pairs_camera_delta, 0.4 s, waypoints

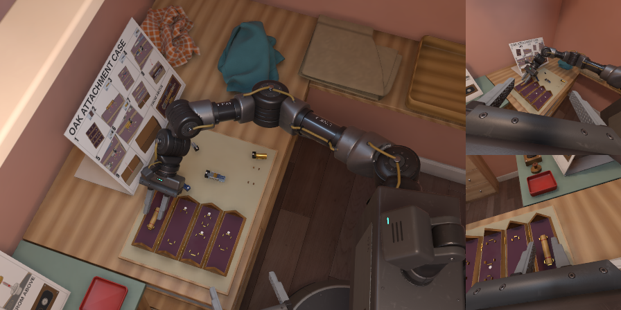R -217 157 1507, -28 91 29, -92 -34 17, 32. L 21 256 1060, -30 -60 74, 96 -20 22, 110. Camera 1461, 2 -48 -88

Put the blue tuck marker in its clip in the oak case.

R: position x=+10 y=-28 z=-13 rotation rx=-0.4 ry=+7.4 rz=+14.1 | L: position x=+0 y=+0 z=+0 rotation rx=+0.0 ry=-0.4 rz=-0.6
